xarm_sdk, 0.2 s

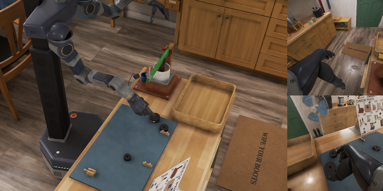R 562 -276 101, 56 36 -75, 54 -84 0, 51, tips 15 1 124, 15 92 125, 6 43 74, -10 40 66, -21 39 60. L 523 349 292, 18 -27 -95, -82 -57 1, 96, tips 15 12 123, 21 -106 124, 4 -106 125, -13 -107 122, -28 -104 102. Base. Camera 695 -1633 1450, -9 73 -68, 99 15 3
right.set_servo_cartesian([562.3, -276.1, 101.0, -179.8, -41.7, 32.5])
right.set_gripper_position(453)
right.move_thumb(14.8, 1.4, 124.2)
right.move_index(14.8, 91.9, 125.3)
right.move_middle(6.0, 43.3, 74.3)
right.move_ring(-10.1, 40.1, 66.0)
right.move_little(-21.4, 38.9, 59.6)
left.set_servo_cartesian([523.5, 348.5, 291.7, 179.3, -18.9, -55.3])
left.set_gripper_position(850)
left.move_thumb(15.0, 12.0, 123.1)
left.move_index(21.1, -105.6, 124.2)
left.move_middle(4.0, -106.2, 125.3)
left.move_ring(-12.6, -106.9, 121.5)
left.move_little(-28.1, -104.4, 102.2)
base.move(0.0, 0.0, 0.0)

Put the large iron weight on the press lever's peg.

right.set_servo_cartesian([565.6, -275.4, 74.2, -179.6, -41.7, 32.8])
right.set_gripper_position(449)
right.move_thumb(14.9, 1.5, 124.3)
right.move_index(14.9, 92.1, 125.2)
right.move_middle(5.7, 43.5, 73.8)
right.move_ring(-10.1, 40.1, 65.9)
right.move_little(-21.1, 38.9, 59.1)
left.set_servo_cartesian([523.5, 348.3, 291.8, 179.4, -18.9, -55.3])
